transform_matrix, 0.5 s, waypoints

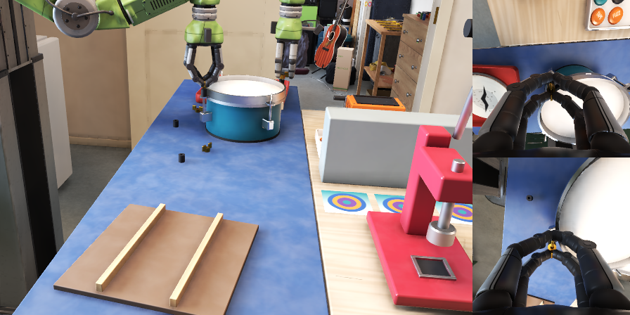R 455 -72 150, 0 0 -100, 94 34 0, 0, tips 18 -3 145, 18 6 146, -18 7 146, -18 -6 145. L 664 66 150, -1 0 -100, -8 -100 0, 0, tips 18 8 146, 18 -5 146, -18 -7 146, -18 9 147. Base. Camera 624 -1258 459, -6 92 -40, 100 8 4
right matrix: -0.335 0.942 -0.003 0.455 0.942 0.335 -0.003 -0.072 -0.002 -0.004 -1.000 0.150; gripper: 0.000; thumb: 0.018 -0.003 0.145; index: 0.018 0.006 0.146; middle: -0.018 0.007 0.146; ring: -0.018 -0.006 0.145
left matrix: 0.997 -0.083 -0.006 0.664 -0.083 -0.997 -0.003 0.066 -0.005 0.004 -1.000 0.150; gripper: 0.000; thumb: 0.018 0.008 0.146; index: 0.018 -0.005 0.146; middle: -0.018 -0.007 0.146; ring: -0.018 0.009 0.147
base: 0.000 0.000 0.000

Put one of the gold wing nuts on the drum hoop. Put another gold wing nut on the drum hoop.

right matrix: -0.333 0.943 -0.005 0.456 0.943 0.333 -0.004 -0.072 -0.002 -0.006 -1.000 0.148; thumb: 0.018 0.018 0.131; index: 0.018 -0.026 0.123; middle: -0.018 -0.027 0.123; ring: -0.018 0.025 0.123
left matrix: 0.996 -0.084 -0.001 0.662 -0.084 -0.996 0.000 0.065 -0.001 0.001 -1.000 0.148; thumb: 0.018 0.008 0.145; index: 0.018 -0.005 0.145; middle: -0.018 -0.005 0.145; ring: -0.018 0.004 0.145
